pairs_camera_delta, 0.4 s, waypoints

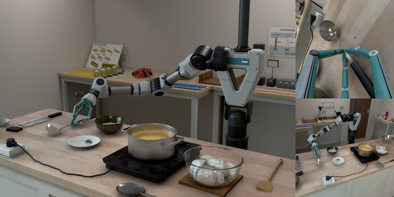R -403 135 1984, -43 73 -53, 31 67 67, 4, tips 0 -8 199, 7 5 198, -6 5 198. Base. Camera 646, -1 -97 -25

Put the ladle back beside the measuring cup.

position x=+1 y=+8 z=+2 rotation rx=+0.1 ry=+0.0 rz=+0.0 grip=-4 thumb thumb_x=+1 thumb_y=+3 thumb_z=-1 index index_x=-8 index_y=-3 index_z=-3 middle middle_x=+6 middle_y=-4 middle_z=-3
